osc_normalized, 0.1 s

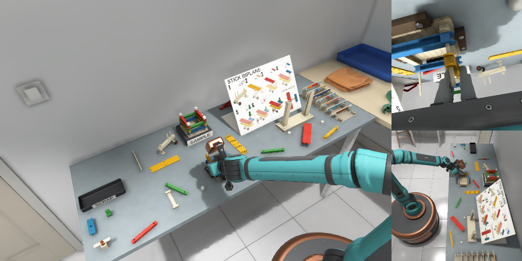R 651 -23 67, 70 -30 -65, 39 92 0, 11. Base. Camera 214 519 902, 51 -53 -67, -77 -63 -9

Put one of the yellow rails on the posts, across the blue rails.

[0.000, 0.002, -0.016, 0.000, 0.000, 0.000, 1.00, 0.000, 0.000, 0.000]
